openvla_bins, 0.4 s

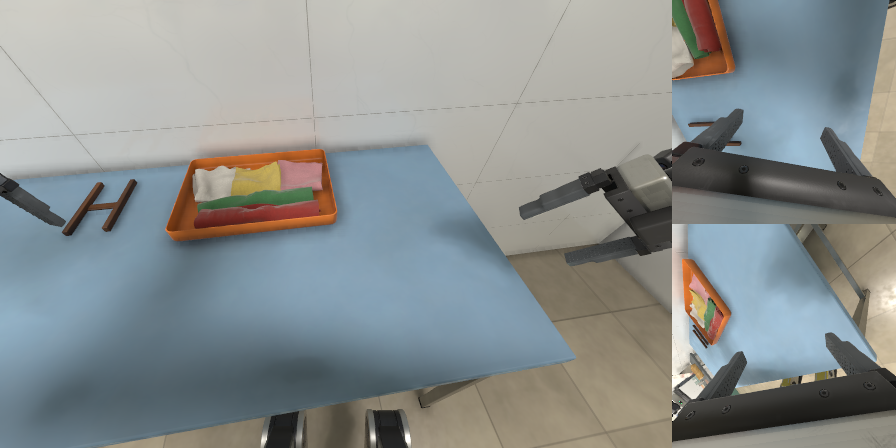R 319 16 378, -54 39 74, 77 59 25, 110. L -403 42 323, -2 54 84, -20 82 -53, 108. Base. Head 0 49. Camera 442, 0 -66 -75

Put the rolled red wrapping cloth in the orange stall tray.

128 126 125 128 128 128 255 95 151 108 125 136 141 251 128 128 128 128 128
